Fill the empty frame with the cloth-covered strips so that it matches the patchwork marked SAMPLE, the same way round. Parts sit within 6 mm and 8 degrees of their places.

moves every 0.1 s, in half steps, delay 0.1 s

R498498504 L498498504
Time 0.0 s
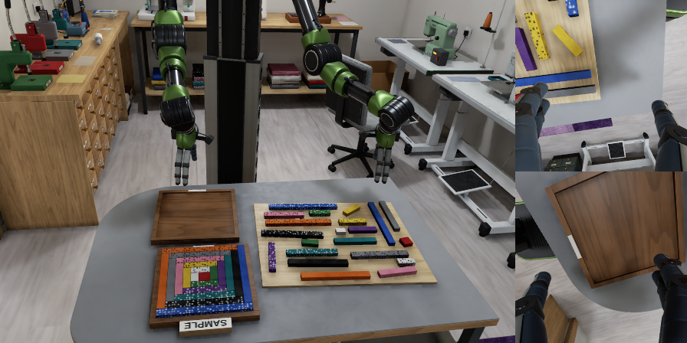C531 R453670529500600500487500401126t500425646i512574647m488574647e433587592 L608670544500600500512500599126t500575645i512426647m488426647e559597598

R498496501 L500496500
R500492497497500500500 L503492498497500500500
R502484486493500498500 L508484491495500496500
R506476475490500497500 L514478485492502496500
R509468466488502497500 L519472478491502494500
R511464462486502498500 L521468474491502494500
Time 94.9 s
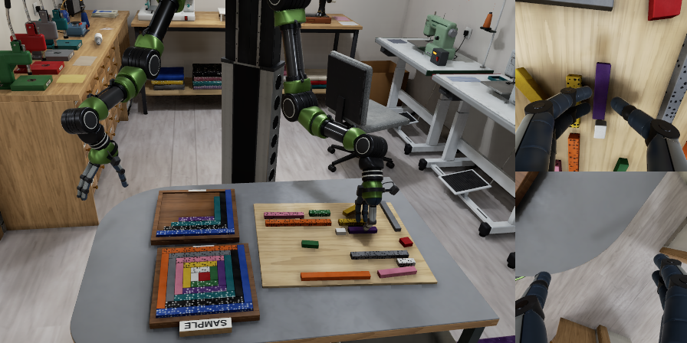C531 R390683515493598481438481424126t500425646i512574647m488574647e407607594 L592695502500600500509500400024t500521645i512480647m488480647e543638592

L500522503
hold
L500504503
hold
hold
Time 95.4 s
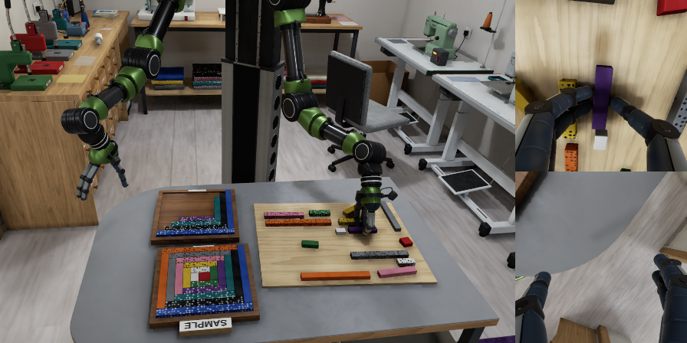C531 R390683515493598481438481424126t500425646i512574647m488574647e407607594 L592700502500600499509499400024t500521645i512480647m488480647e543638592

hold
Lt500496500i500505500m500505500
hold
Lt500496500i500505500
Lt500496500i500505500m500505500
Lt500499499i500502499m500501499
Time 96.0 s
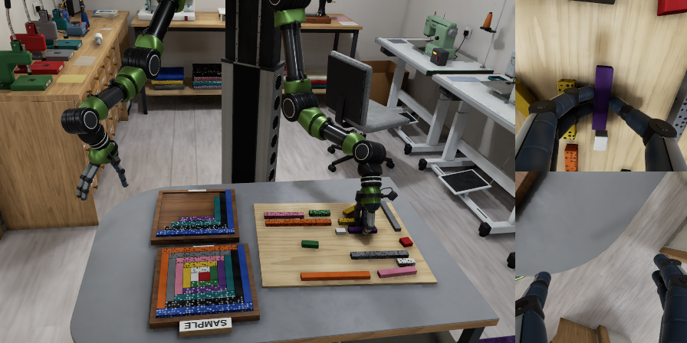C531 R390683515493598481438481424126t500425646i512574647m488574647e407607594 L592700502500600499509499400018t500518645i512484647m488484647e543638592

Lt500495498i500504498m500504498
Lt500492497i500506498m500506498
Li500506498m500506498
Lt500492497
L500494503m500506498
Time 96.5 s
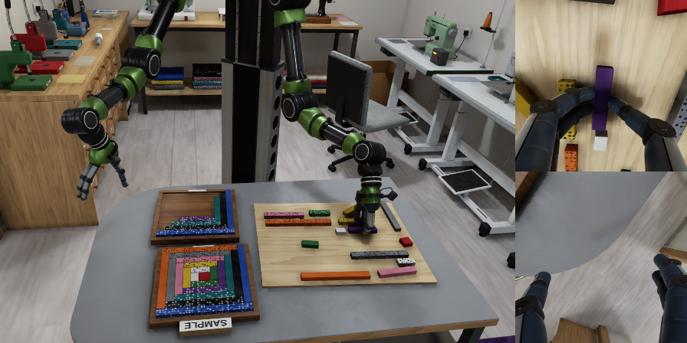C531 R390683515493598481438481424126t500425646i512574647m488574647e407607594 L592700502500600499509499400016t500517645i512484647m488484646e543638592

L500490503i500507498
L500486503
L494476502500502500500
L485462504502504499500
L466452505503510500500
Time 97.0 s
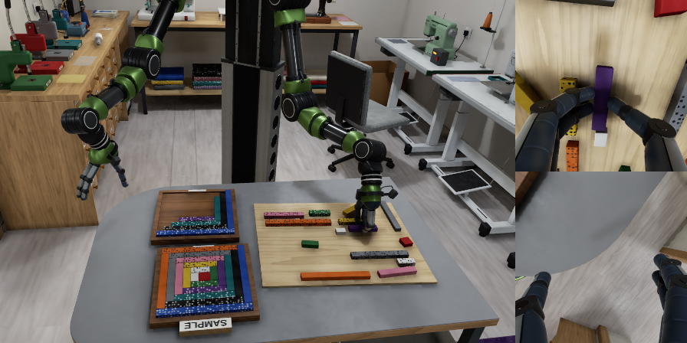C531 R390683515493598481438481424126t500425646i512574647m488574647e407607594 L592698502500600499508499400015t500517645i512484647m488484646e543638592

L440450510506518501500
L408454514508528501500
L376460519510538500500
L350468521512548499500
L332478524514556499500
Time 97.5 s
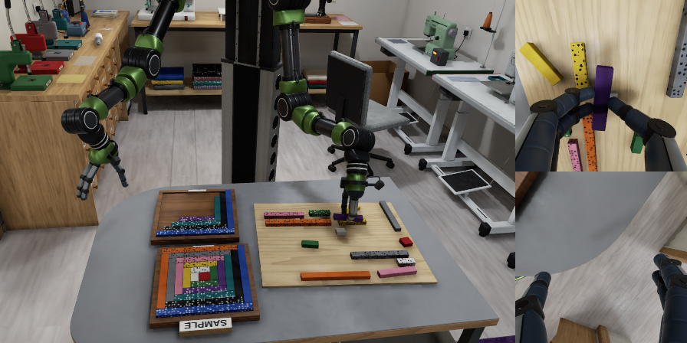C531 R390683515493598481438481424126t500425646i512574647m488574647e407607594 L576689504501600504492504400015t500517645i512484647m488484646e539639595

L321486525516562498500
L317492526516564495500
L315496527515566494500
L315498527515568494500
L313500528515570494500
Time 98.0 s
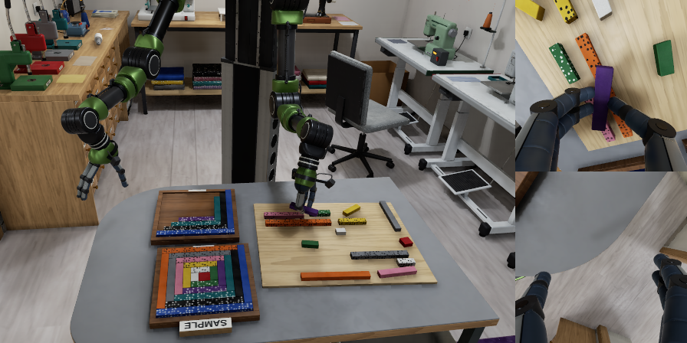C531 R390683515493598481438481424126t500425646i512574647m488574647e407607594 L541687508508599512453515413015t500517645i512484647m488484646e531641601

L313500528512572493500
L312502527511572492500
L312506527510574490500
L313510528509572488500
L316512529509570488500
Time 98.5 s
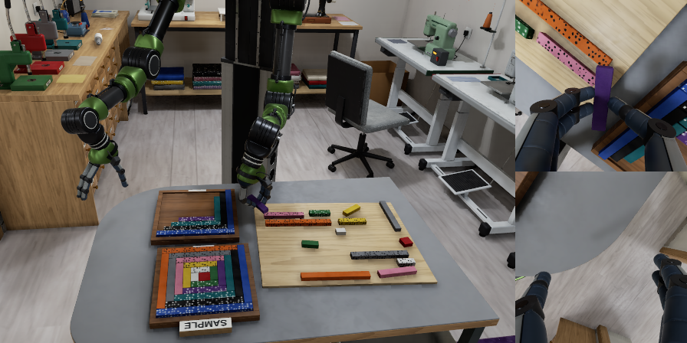C531 R390683515493598481438481424126t500425646i512574647m488574647e407607594 L505687513522597513419526447015t500517645i512484647m488484646e525641600

L328512528506564488500
L348512525506556491500
L377510520502544493500
L411508515502532496500
L443504511500520497500
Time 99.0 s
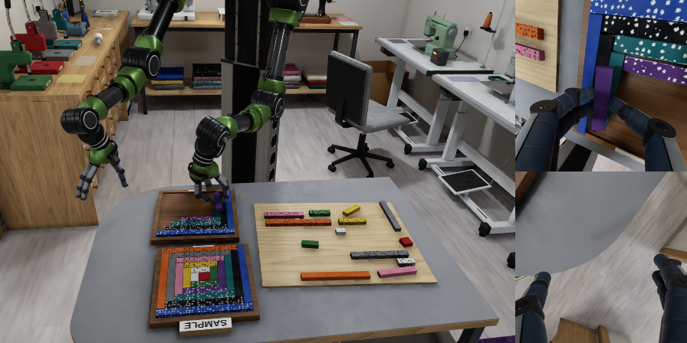C531 R390683515493598481438481424126t500425646i512574647m488574647e407607594 L475690518534594506408534483015t500517645i512484647m488484646e516639593

L470502507
hold
hold
hold
hold
hold
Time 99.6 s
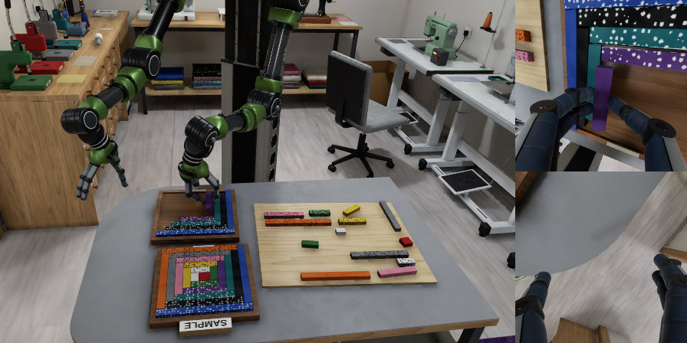C531 R390683515493598481438481424126t500425646i512574647m488574647e407607594 L470691518535594504407535489015t500517645i512484647m488484646e512638591

hold
L503500500
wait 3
L501514504
L500528507498502501500
L499534508
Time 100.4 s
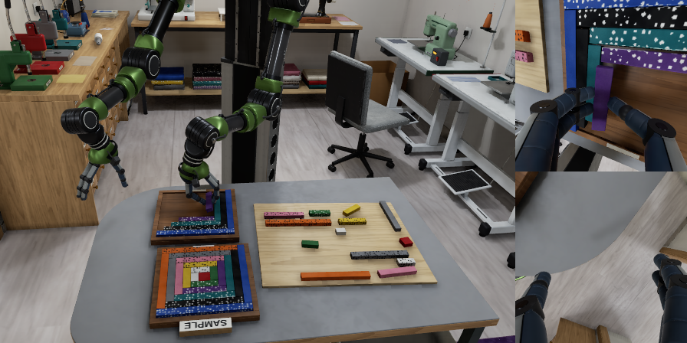C531 R390683515493598481438481424126t500425646i512574647m488574647e407607594 L470692518535594504407535489015t500517645i512484647m488484646e513638591

L501532504
L505520496
L512510489t500494499i500508497m500507498
hold
L508500494
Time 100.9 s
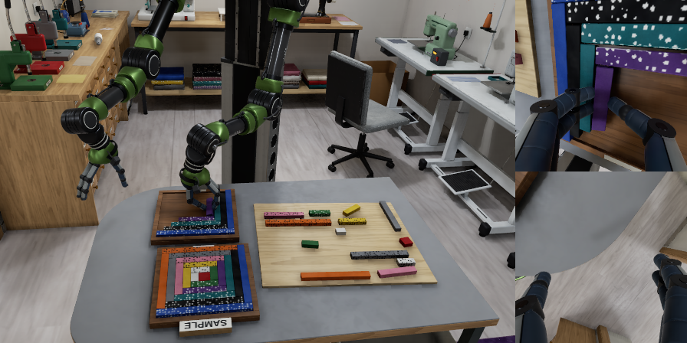C531 R390683515493598481438481424126t500425646i512574647m488574647e407607594 L471697518535594503407535490015t500517645i512485646m488485646e513638592

L501500502
L497500502t500492497i500506498m500505498
hold
hold
L500500503
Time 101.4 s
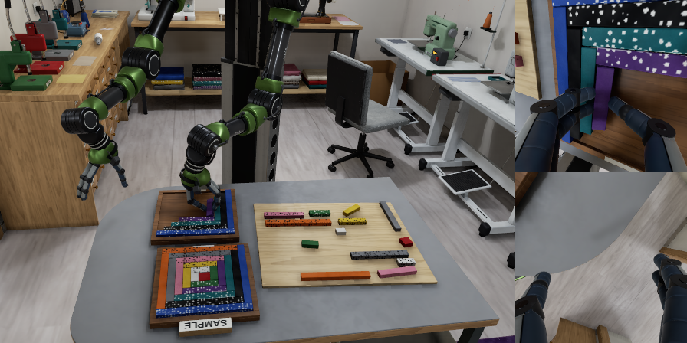C531 R390683515493598481438481424126t500425646i512574647m488574647e407607594 L471697517535594503407535490015t500517645i512485646m488485646e513638591

hold
hold
Lt500496499i500503499m500503499
Lt500499500i500501500m500500501
Lt500502500i500499500m500498500
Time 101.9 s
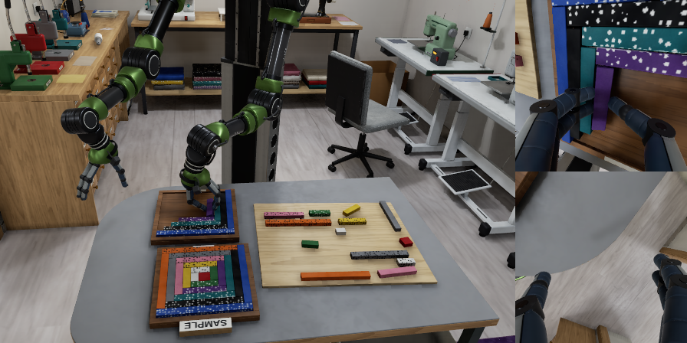C531 R390683515493598481438481424126t500425646i512574647m488574647e407607594 L471697517535594503407535490016t500517645i512484646m488484646e513638591

Lt500503500i500497500m500497500
Lt500503500i500497500m500497500
hold
Li500498500
Lm500499500
L500494503
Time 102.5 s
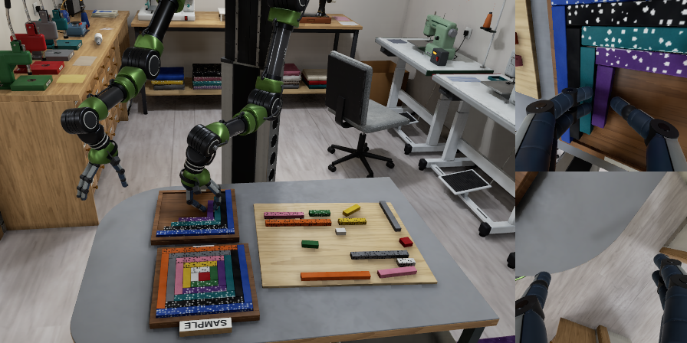C531 R390683515493598481438481424126t500425646i512574647m488574647e407607594 L471697517535594503407535490023t500521646i512481647m488481647e513638592

L500486503
L507476502500498500500i500499500
L517464502500494500500m500499500
L540458503500484503500
L565456503499472506500
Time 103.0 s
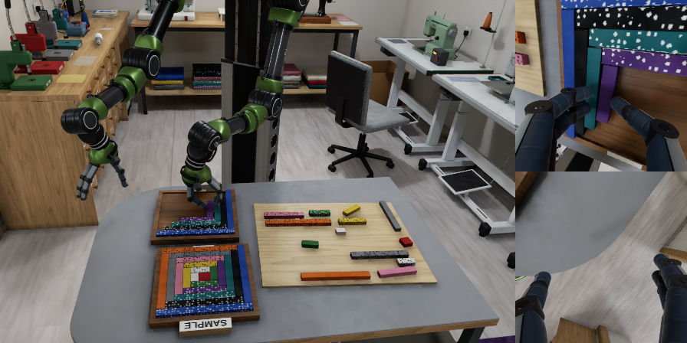C531 R390683515493598481438481424126t500425646i512574647m488574647e407607594 L472693517534594504407535488024t500521646i512480647m488480647e513638592

L599462505497458510500
L630466507495444514500
L657474509494430515500
L673482510492420516500
L681490511489416516500
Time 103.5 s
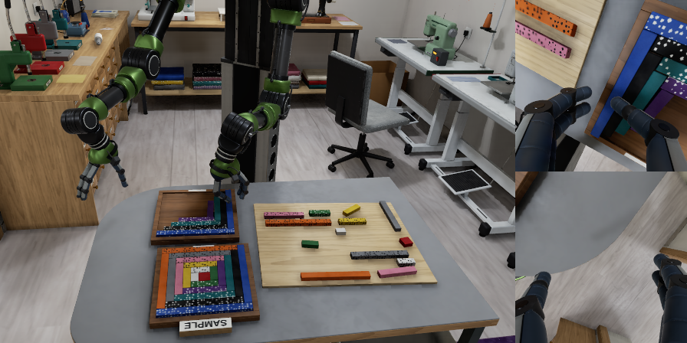C531 R390683515493598481438481424126t500425646i512574647m488574647e407607594 L494686518524597511414526457024t500521646i512480647m488480647e522641600

L684498511488412514500
L684506511484412512500
L684512511483410510500
L682518512482410506500
L680522512481410504500
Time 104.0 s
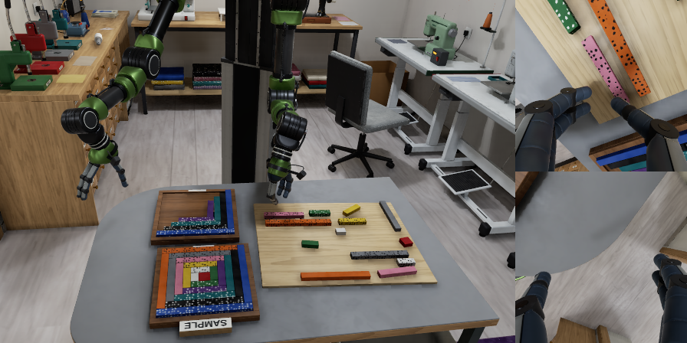C531 R390683515493598481438481424126t500425646i512574647m488574647e407607594 L530687520505599511452513413024t500521646i512480647m488480647e528642613

L665524513482418503500
L644524511484430499500
L613520510489446498500
L580516507490460497500
L551510504493476498500
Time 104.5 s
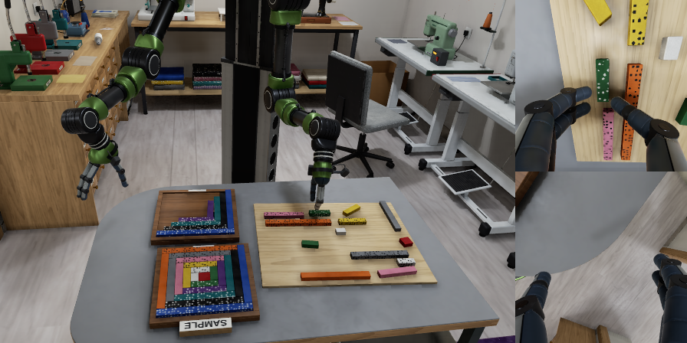C531 R390683515493598481438481424126t500425646i512574647m488574647e407607594 L559691521499600502500502400024t500521646i512480647m488480647e527642618

hold
hold
L502500503
hold
hold
hold
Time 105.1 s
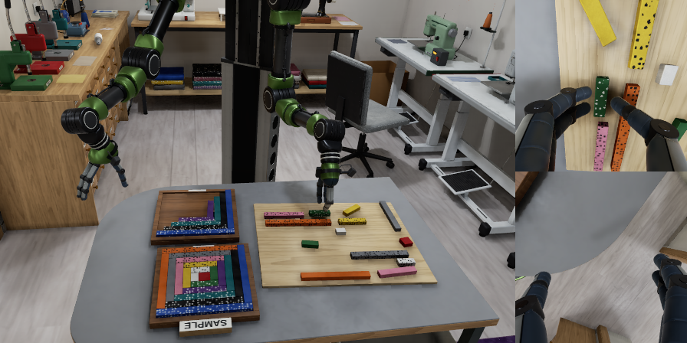C531 R390683515493598481438481424126t500425646i512574647m488574647e407607594 L563693522500600500508500400024t500521646i512480647m488480647e527642618

L498510501
L498522501
L498532501
L500534503
L500530503
L500524503
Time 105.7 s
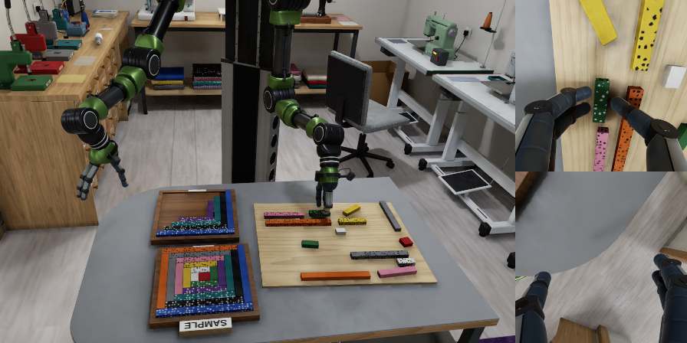C531 R390683515493598481438481424126t500425646i512574647m488574647e407607594 L563697521500600500507500400024t500521646i512480647m488480647e527642618

hold
hold
hold
hold
Lt500496500i500504500m500504500
Lt500495500i500505500m500505500
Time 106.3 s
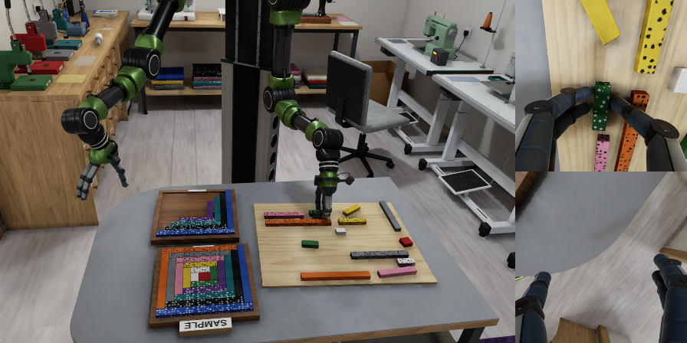C531 R390683515493598481438481424126t500425646i512574647m488574647e407607594 L563700521500600500507500400024t500521646i512480647m488480647e527642618

Lt500495500m500505500
Lt500495500i500505500m500505500
Lt500498499i500501499m500501499
Lt500495498i500504499m500504499
Lt500492496i500506497m500506497
Lt500491496i500507497m500507497
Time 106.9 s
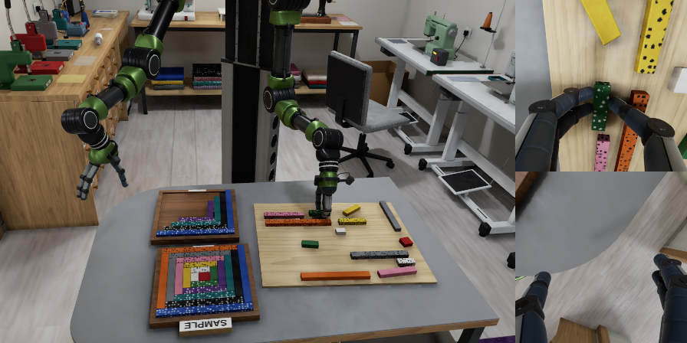C531 R390683515493598481438481424126t500425646i512574647m488574647e407607594 L563700521500600500507500400016t500517646i512483647m488483647e527642618

hold
L500496503i500507498m500507498
L500492503
L500488503t500492498
L498482501
L491468502502506499500
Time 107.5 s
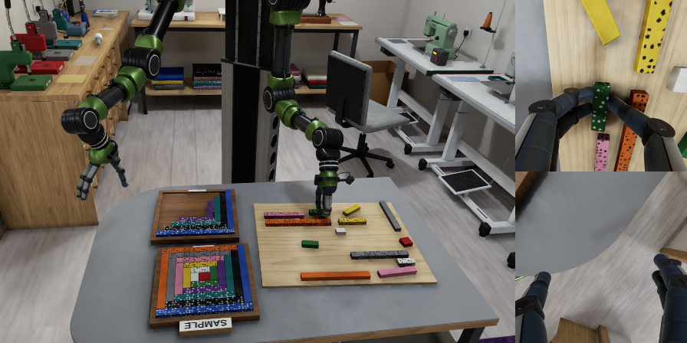C531 R390683515493598481438481424126t500425646i512574647m488574647e407607594 L563699522500600500507500400015t500516645i512484646m488484647e527642618

L480454500503516500500
L462448496504534499500
L441450495506552501500
L416458491509574498500
L393466488510592497500
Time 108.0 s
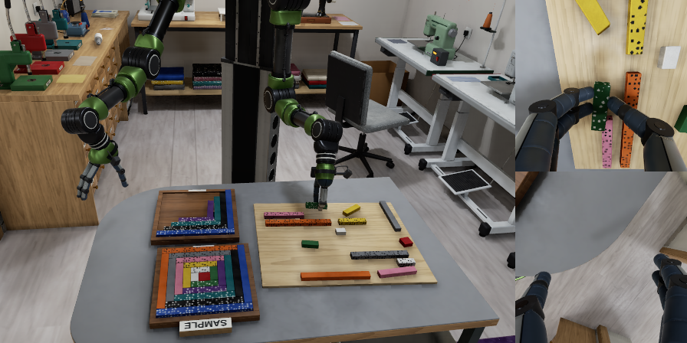C531 R390683515493598481438481424126t500425646i512574647m488574647e407607594 L558692521501600502493502400015t500516645i512484646m488484647e527642618

L378474484510606497500
L368482485512616496500
L365490487511620494500
L364494485510620493500
L362498487508620491500
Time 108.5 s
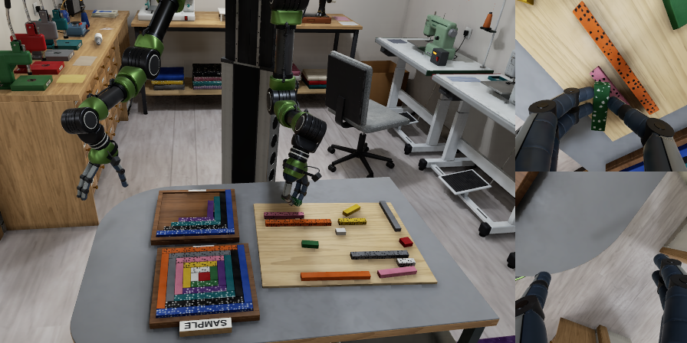C531 R390683515493598481438481424126t500425646i512574647m488574647e407607594 L536687518508599507431510429015t500516645i512484646m488484647e529642611

L362498487506620491500
L358498487504620489500
L358498487502620489500
L356500489499620488500
L356502489497620490500
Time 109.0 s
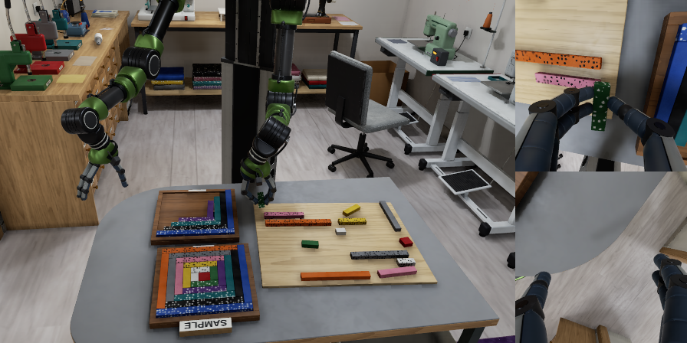C531 R390683515493598481438481424126t500425646i512574647m488574647e407607594 L509687515520598499402520502015t500516645i512484646m488484647e526641600

L354506490494620489500
L353508488493620490500
L356510489491618492500
L360510488490614493500
L374510490491600494500
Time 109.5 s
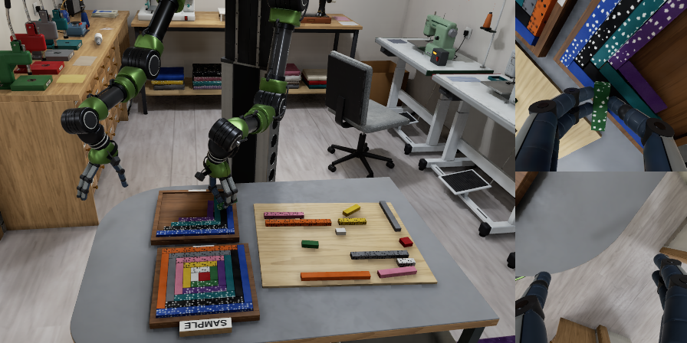C531 R390683515493598481438481424126t500425646i512574647m488574647e407607594 L480688511519596479437529572015t500516645i512484646m488484647e516638590

L394510492492584496500
L422508496494562499500
L449506499496544501500
L473502501
hold
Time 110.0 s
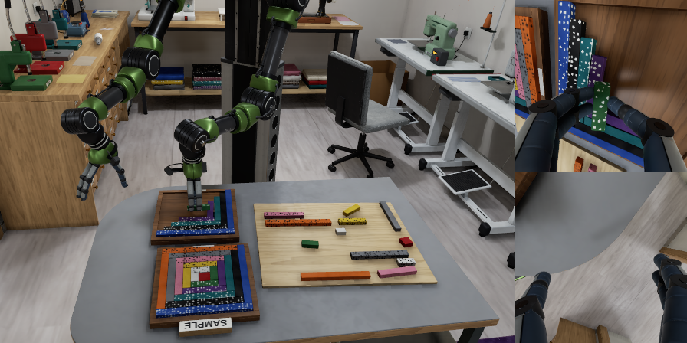C531 R390683515493598481438481424126t500425646i512574647m488574647e407607594 L460691509506594466484534593015t500516645i512484646m488484647e507634584

L497498502
hold
hold
L498514504
L498528504499502498500
L498536504
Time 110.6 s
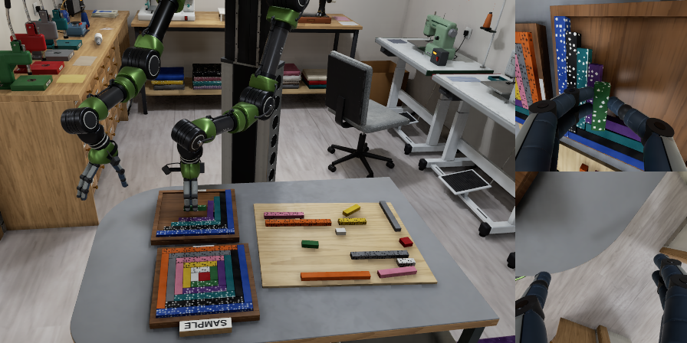C531 R390683515493598481438481424126t500425646i512574647m488574647e407607594 L458691509504594466489535593015t500516645i512484646m488484647e506634584

L500532503
L509520498
L515510494
L516502495
hold
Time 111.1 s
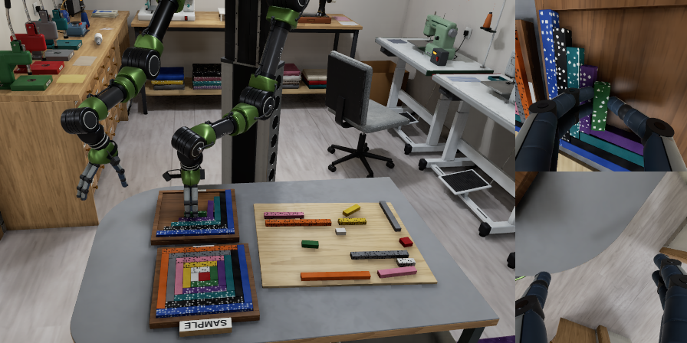C531 R390683515493598481438481424126t500425646i512574647m488574647e407607594 L459697509504594465490535593015t500516645i512484646m488484647e506634584

L504498502
L499500506
hold
hold
hold
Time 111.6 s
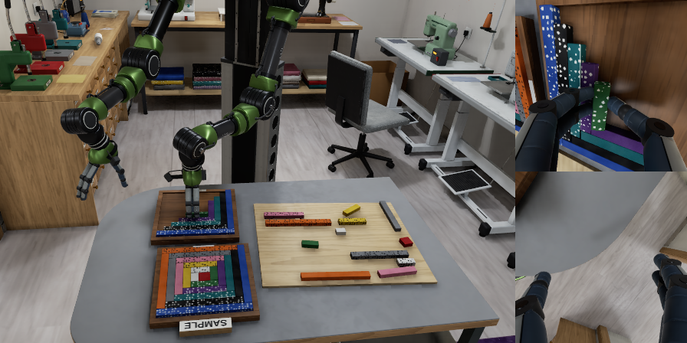C531 R390683515493598481438481424126t500425646i512574647m488574647e407607594 L459697509504594465490535593015t500516645i512484646m488484647e507634584

hold
Lt500494498i500506498m500506498
Lt500498499i500502499m500502499
Lt500501500i500499500m500499500
Lt500502500i500498500m500498500
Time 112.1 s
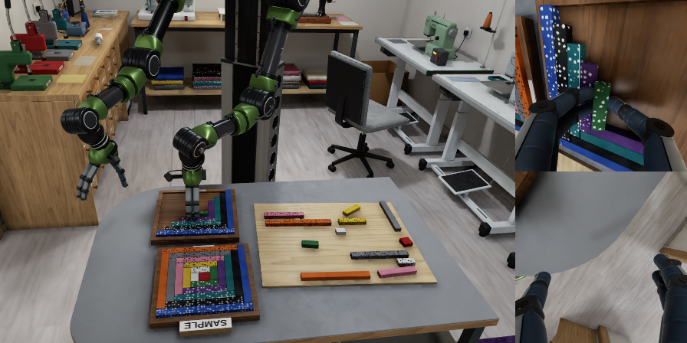C531 R390683515493598481438481424126t500425646i512574647m488574647e407607594 L459697509504594465490535593016t500516645i512483646m488483647e507634584

Lt500503500i500497500m500497500
L501498502t500503500i500497500m500497500
Li500497500m500497500
Lt500502500i500499500
Lm500499500
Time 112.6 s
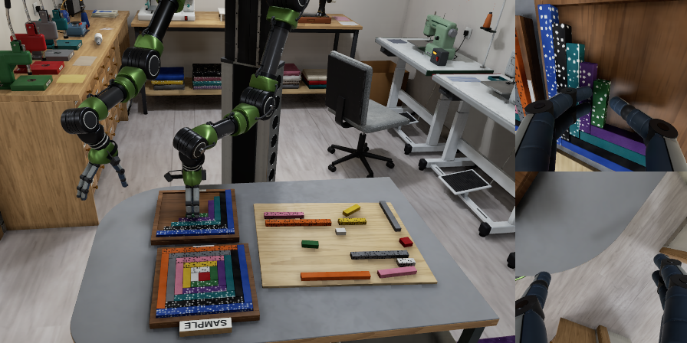C531 R390683515493598481438481424126t500425646i512574647m488574647e407607594 L459697509504594465490535593024t500520646i512480647m488480647e507634584

L500490503
L501482502498498501500
L507468500500492500500
L518460497501484502500
L532456489504468502500
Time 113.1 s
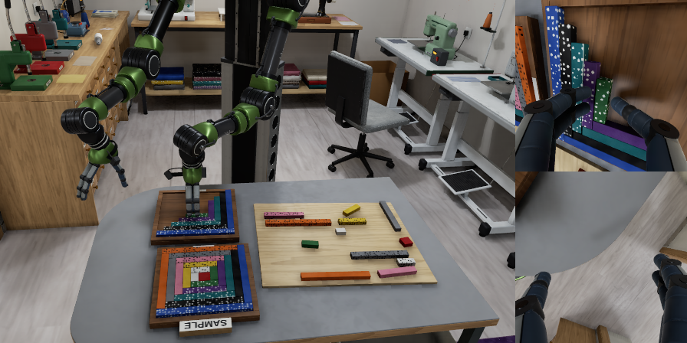C531 R390683515493598481438481424126t500425646i512574647m488574647e407607594 L460694509505594465488535593025t500521645i512479647m488479647e507634584

L550458483505450504500
L572464476506428505500
L593472470509410506500
L607480469510398507500
L616484468512390509500
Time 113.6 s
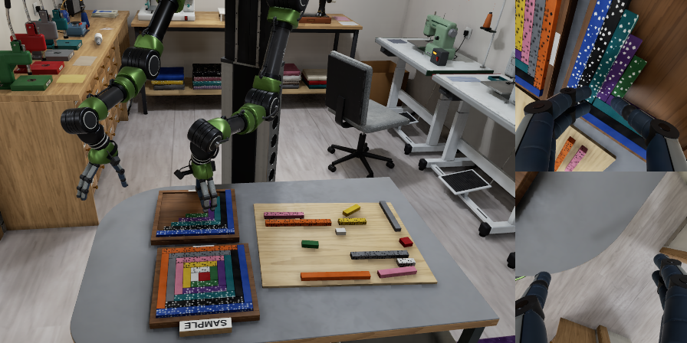C531 R390683515493598481438481424126t500425646i512574647m488574647e407607594 L472687504515595474450530581025t500521645i512479647m488479647e511635583

L620490470510386510500
L620494470508386511500
L619498468507386512500
L620498467505384514500
L620498467501384514500
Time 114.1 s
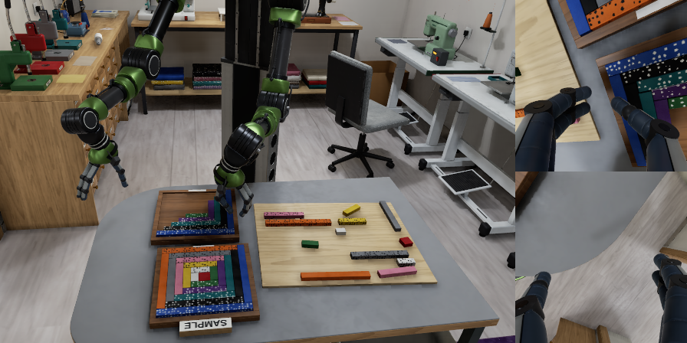C531 R390683515493598481438481424126t500425646i512574647m488574647e407607594 L496686498520598495405521523025t500521645i512479647m488479647e519635581

L621500468498384514500
L621502468495384514500
L621504468494384512500
L621508468493386510500
L621514468489386508500
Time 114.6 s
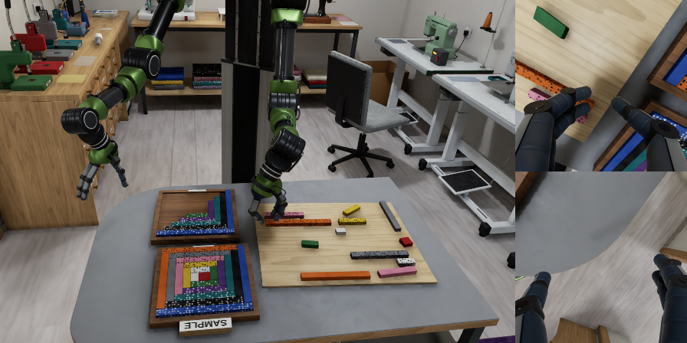C531 R390683515493598481438481424126t500425646i512574647m488574647e407607594 L520686491509599507416511447025t500521645i512479647m488479647e528636583

L619520468488388507500
L615522470486392505500
L601522474488404504500
L584522479490420500500
L562518486492440499500
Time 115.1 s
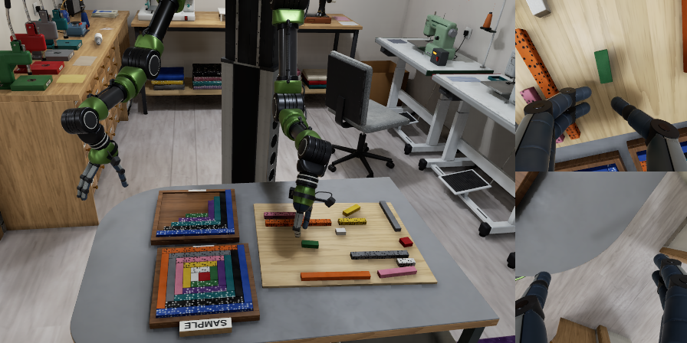C531 R390683515493598481438481424126t500425646i512574647m488574647e407607594 L542691485499600503473503404025t500521645i512479647m488479647e533637586

L543512490493460498500
L522506496496478498500
L510502500
L504500502499496498500
L501498502
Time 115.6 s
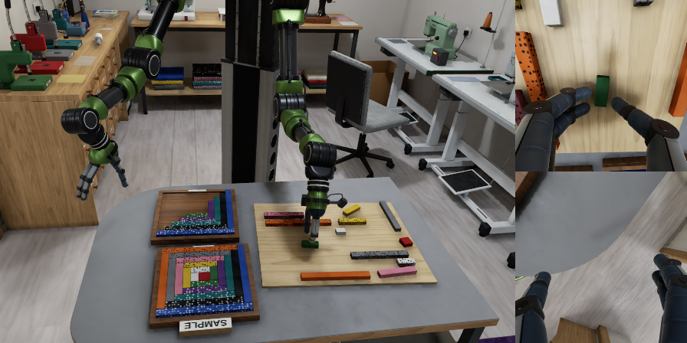C531 R390683515493598481438481424126t500425646i512574647m488574647e407607594 L549693483499600500496500400025t500521645i512479647m488479647e534637586

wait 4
L498496504
hold
hold
L498498504
hold
hold
L498508501
L497520500500498500500
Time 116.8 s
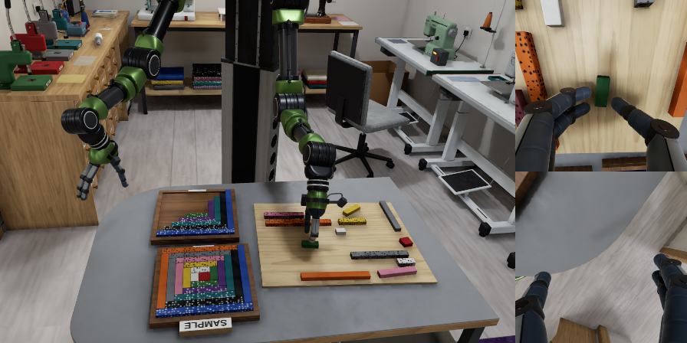C531 R390683515493598481438481424126t500425646i512574647m488574647e407607594 L549693483500600500496500400025t500521645i512479647m488479647e534637586

L497530500
L498532501
L500528503
L500522503
hold
